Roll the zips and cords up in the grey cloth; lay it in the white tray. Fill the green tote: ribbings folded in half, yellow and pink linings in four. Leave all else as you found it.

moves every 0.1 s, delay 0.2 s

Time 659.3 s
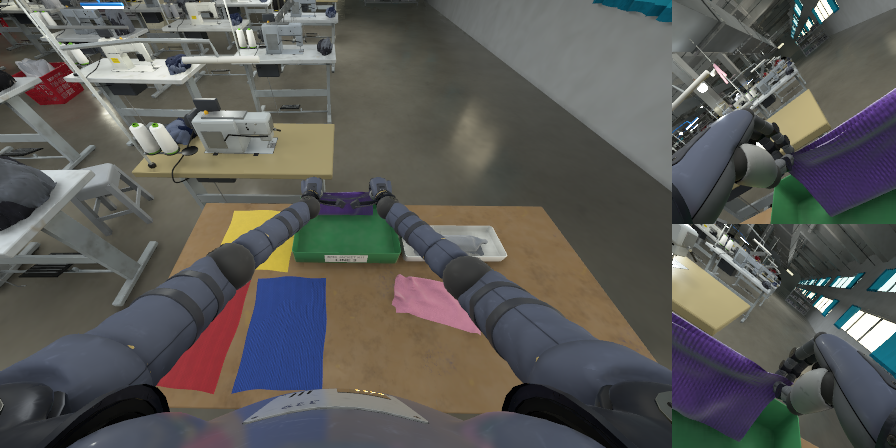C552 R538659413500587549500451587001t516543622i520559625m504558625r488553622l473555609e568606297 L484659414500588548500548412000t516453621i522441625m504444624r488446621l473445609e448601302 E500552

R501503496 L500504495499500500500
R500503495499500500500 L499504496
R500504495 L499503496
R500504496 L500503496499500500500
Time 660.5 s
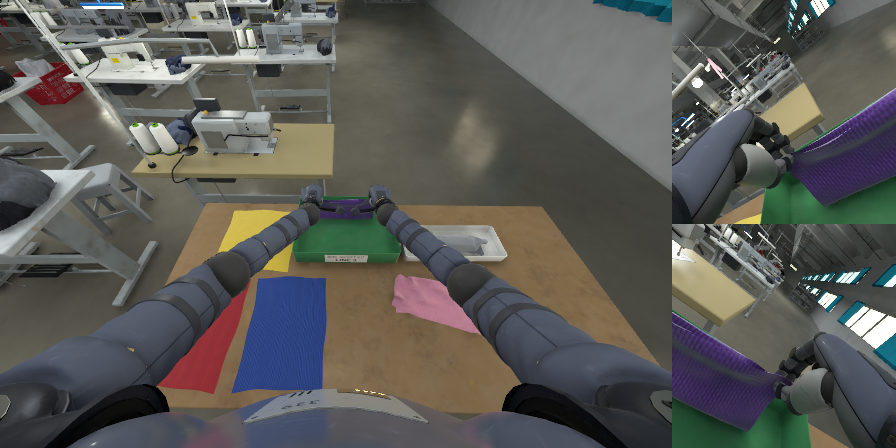C552 R538664407500589545500455589001t516543622i520559625m504557625r488553622l473555609e570608294 L484664408500589545500545411000t516453621i522441625m504444624r488446621l473445609e445604299 E500552

R500503496499500500500 L500504496499500500500
R500504496 L500504496
R500504496499500500500 L500504496499500500500
R500504496 L499504496
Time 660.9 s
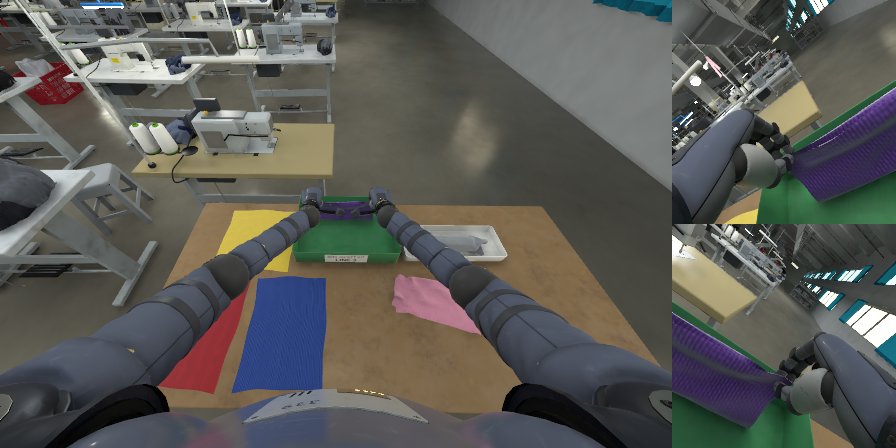C552 R538666406500590544500456590001t516542622i520559625m504557625r488553622l473555609e571609293 L484666407500590544500544410000t516453621i522441625m504444624r488446621l473445609e445605299 E500552

R500504496499500500500 L499503496499500500500
R500504496 L500504496e496499500
R500504496499500500500 L500504496499500500500e497499501
R500504496 L500503496499500500500
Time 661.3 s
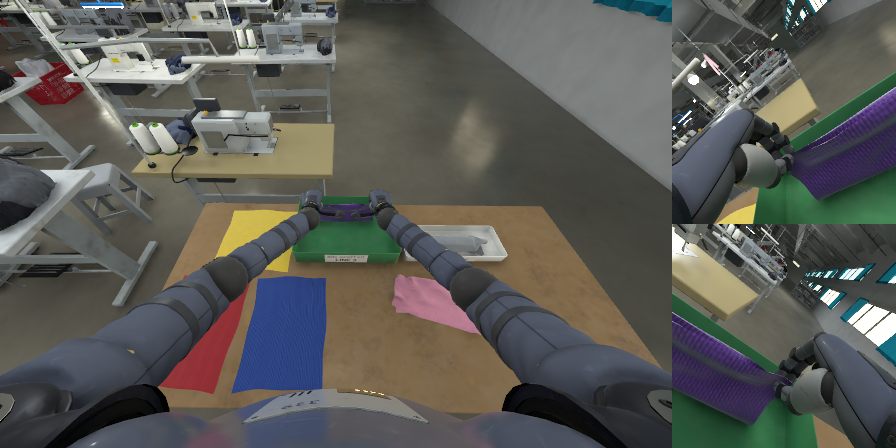C552 R538667404500590543500457590001t516542622i520559625m504557625r488553622l473555609e572610292 L484667405500590543500543410000t516453621i522441625m504444624r488446621l473445609e443606298 E500552

R500504496499500500500 L500503496499500500500
R500503496 L500504496499500500500
R500503496499500500500 L500504496499500500500
R501504496 L500504496499500500500
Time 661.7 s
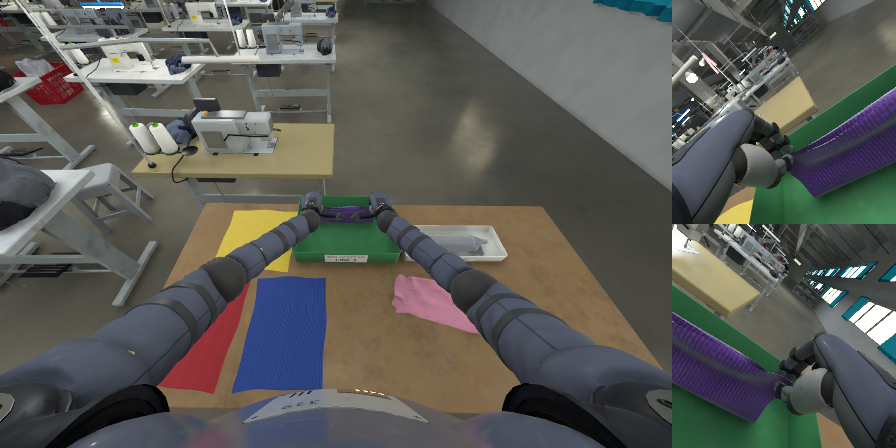C552 R538669402500591542500458591001t516542622i520559625m504557625r488553622l473555609e572610292 L483669403500591542500542409000t516453621i522441625m504444624r488446621l473445609e443606298 E500552

R500504496499500500500 L500504496499500500500
R500504496499500500500 L500504495499500500500
R500504495498500500500 L500504495499500500500
R500504495 L500504496499500500500
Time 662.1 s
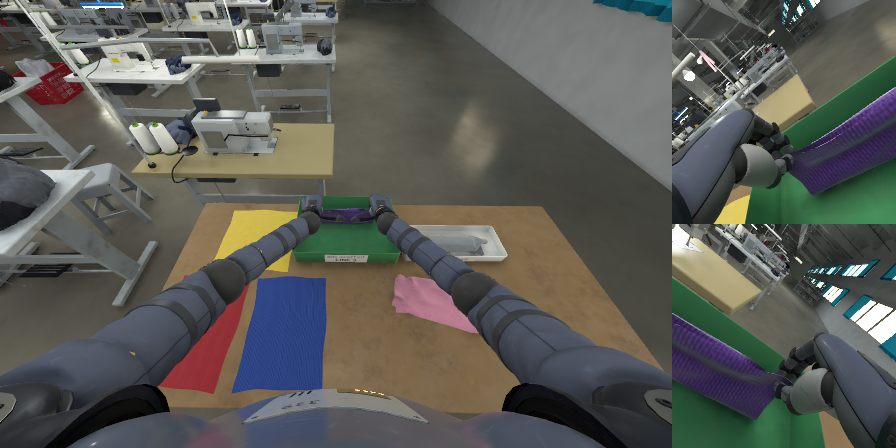C552 R538671401500591541500459591001t516542622i520559625m504557625r488553622l473555609e572611291 L484671401500591540500540409000t516453621i522441625m504444624r488446621l473445609e442607297 E500552

R500504496 L500504496499500500500
R500504496499500500500 L500504496499500500500
R500503496 L499504496499500500500
R500503496499500500500 L499504496499500500500
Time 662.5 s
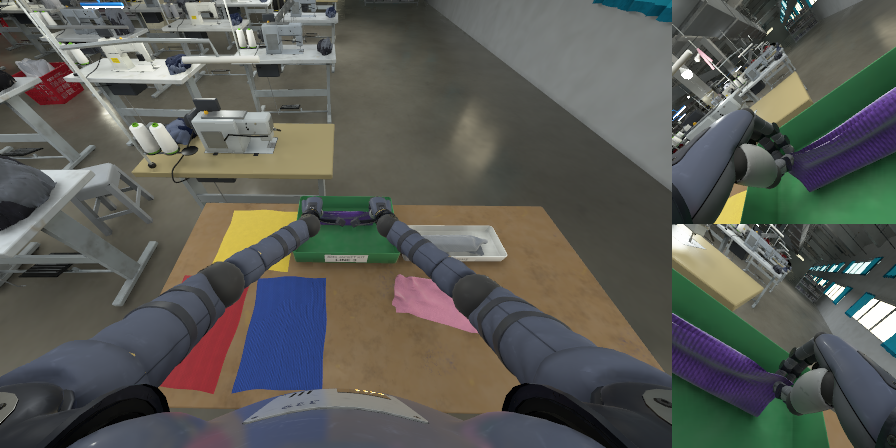C552 R538673399500592539500461592001t516542622i520559625m504557625r488553622l473555609e573612290 L484673400500592539500539408000t516453621i522441625m504444624r488446621l473445609e442608296 E500552

R500504496 L500504496499500500500
R500504496499500500500 L500503496499500500500
R500504496 L500503496499500500500
R501504496499500500500 L500504496499500500500
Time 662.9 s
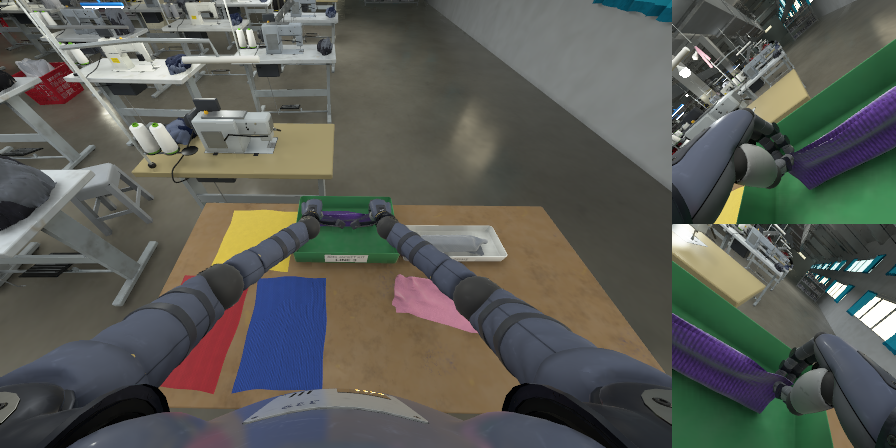C552 R538674397499593538500462593001t516542622i520559625m504557625r488553622l473555609e573612289 L483674398500593538500538407000t516453621i522441625m504444624r488446621l473445609e441609295 E500552

R500504495 L501504496499500500500
R500504495499500500500 L501504495499500500500
R500504496498500500500 L500503495499500500500
R500503496 L499504496499500500500
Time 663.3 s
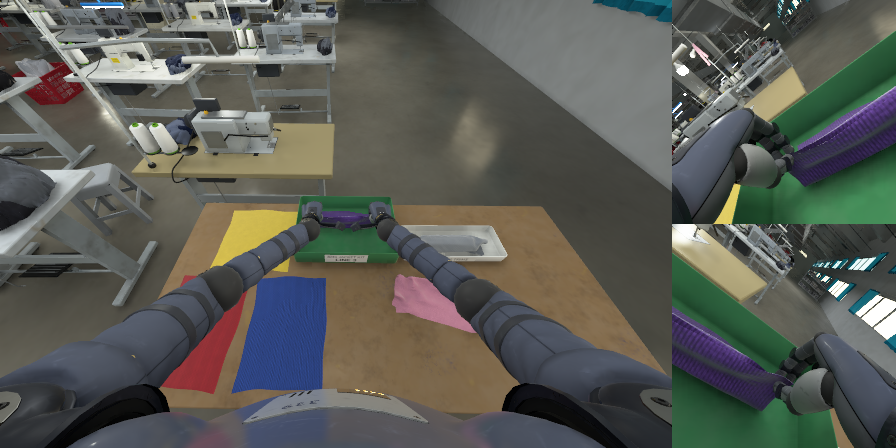C552 R538676395500593536500464593001t516542622i520559625m504557625r488553622l473555609e574613288 L484676396500593536500536407000t516453621i522441625m504444624r488446621l473445609e441610294 E500552

R500503496499500500500 L500504496499500500500
R500504496 L500504496498500500500
R500503496499500500500 L500503496
R500504496 L500503496
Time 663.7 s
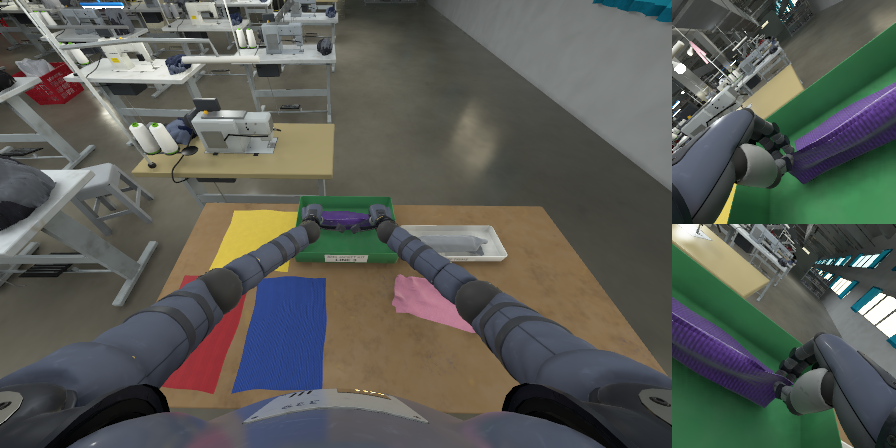C552 R538678394500594535500465594001t516542622i520559625m504557625r488553622l473555609e574613287 L484678394500594534500534406000t516453621i522441625m504444624r488446621l473445609e440611293 E500552

R500504496499500500500 L500504495499500500500
R500504495 L500504495
R500503495499500500500 L500504496499500500500
R501504495498500500500 L499504496499500500500
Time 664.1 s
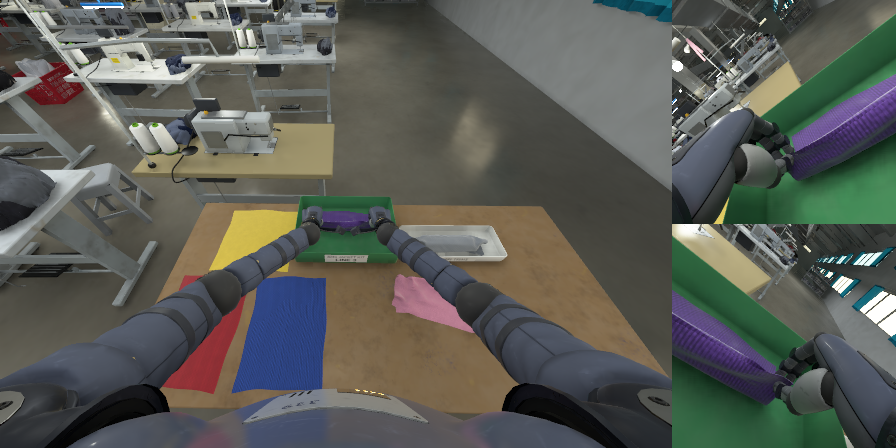C552 R538679392499594533500466594001t516542622i520559625m504557625r488553622l473555609e575614286 L484679392500594533500533406000t516453621i522441625m504444624r488446621l473445609e440611293 E500552

R501504496 L500503496499500500500
R500504496 L500504495499500500500
R500503496499500500500 L500504495499500500500
R500503496 L499504495499500500500
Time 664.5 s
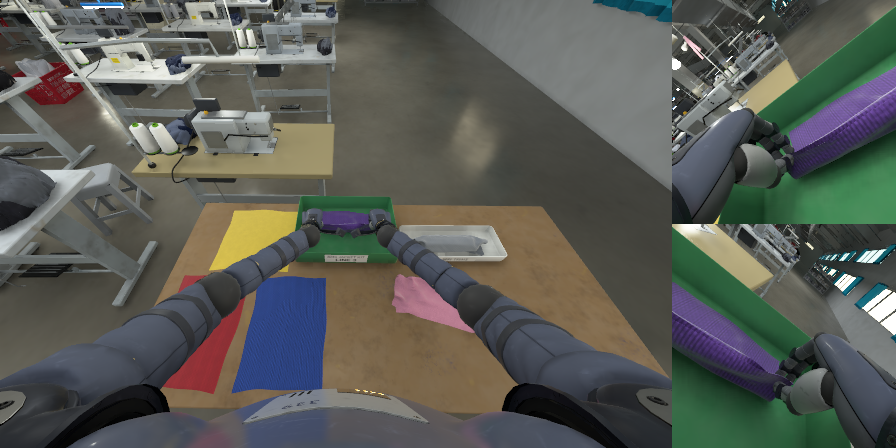C552 R538681390499595532500468595001t516542622i520559625m504557625r488553622l473555609e575615285 L484681391500595532500532405000t516453621i522441625m504444624r488446621l473445609e440612292 E500552

R500503496499500499500 L500503496499500500500
R500504495 L500503496499500500500
R500504495499500500500 L500503496499500500500
R500504495498501500500 L500504496498500500500
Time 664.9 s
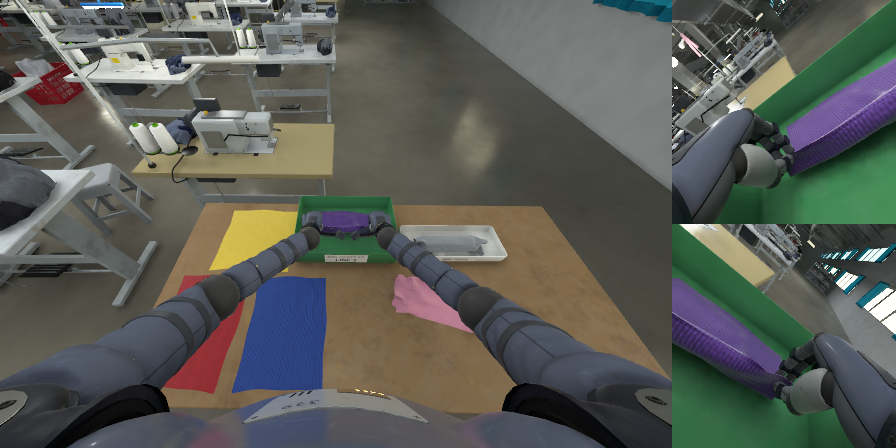C552 R538683388500595530499470595001t516542622i520559625m504557625r488553622l473555609e575615284 L484683388500595530500530405000t516453621i522441625m504444624r488446621l473445609e439613291 E500552

R500503496 L500504496
R500503496499500500500 L500503496
R501504496 L500503495499500500500
R500504496499500500500 L500504495
